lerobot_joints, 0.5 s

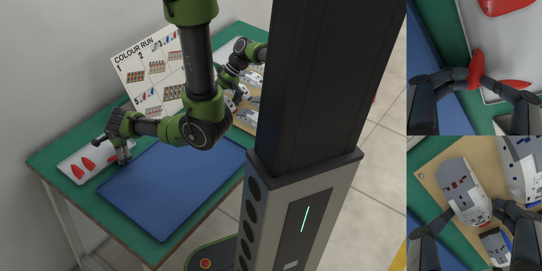R joints -11 5 68 42 -71 82, 458 -77 24, 3 1 -100, 9 -100 0, 68, tips 0 -43 146, 12 42 147, -12 42 147. L joints 33 -15 84 31 -33 134, 362 364 5, 3 1 -100, 99 13 3, 18, tips 0 18 129, 12 -17 131, -12 -17 130. Torso joints 821. Base. Camera -625 463 1050, 66 -27 -70, -38 -92 0
{"right_j1.pos": -10.8, "right_j2.pos": 4.7, "right_j3.pos": 67.6, "right_j4.pos": 42.3, "right_j5.pos": -71.5, "right_j6.pos": 81.5, "right_grip.pos": 54, "right_thumb_x.pos": 0.0, "right_thumb_y.pos": -43.1, "right_thumb_z.pos": 145.9, "right_index_x.pos": 11.5, "right_index_y.pos": 41.9, "right_index_z.pos": 146.8, "right_middle_x.pos": -11.5, "right_middle_y.pos": 42.0, "right_middle_z.pos": 146.8, "left_j1.pos": 33.1, "left_j2.pos": -15.3, "left_j3.pos": 83.9, "left_j4.pos": 31.2, "left_j5.pos": -33.5, "left_j6.pos": 133.5, "left_grip.pos": 14, "left_thumb_x.pos": 0.0, "left_thumb_y.pos": 18.1, "left_thumb_z.pos": 128.7, "left_index_x.pos": 11.5, "left_index_y.pos": -17.3, "left_index_z.pos": 130.6, "left_middle_x.pos": -11.5, "left_middle_y.pos": -16.8, "left_middle_z.pos": 130.2, "t1.pos": 821.5, "forward.pos": 0.0, "left.pos": 0.0, "turn_left.pos": 0.0}

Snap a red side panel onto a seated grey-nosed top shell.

{"right_j1.pos": -10.8, "right_j2.pos": 4.7, "right_j3.pos": 67.6, "right_j4.pos": 42.3, "right_j5.pos": -71.5, "right_j6.pos": 81.6, "right_grip.pos": 54, "right_thumb_x.pos": 0.0, "right_thumb_y.pos": -43.0, "right_thumb_z.pos": 145.9, "right_index_x.pos": 11.5, "right_index_y.pos": 41.7, "right_index_z.pos": 146.9, "right_middle_x.pos": -11.5, "right_middle_y.pos": 41.5, "right_middle_z.pos": 146.9, "left_j1.pos": 33.1, "left_j2.pos": -18.5, "left_j3.pos": 95.6, "left_j4.pos": 25.9, "left_j5.pos": -41.1, "left_j6.pos": 140.0, "left_grip.pos": 13, "left_thumb_x.pos": 0.0, "left_thumb_y.pos": 17.0, "left_thumb_z.pos": 128.5, "left_index_x.pos": 11.5, "left_index_y.pos": -16.0, "left_index_z.pos": 130.6, "left_middle_x.pos": -11.5, "left_middle_y.pos": -15.8, "left_middle_z.pos": 130.6, "t1.pos": 821.4, "forward.pos": 0.0, "left.pos": 0.0, "turn_left.pos": 0.0}
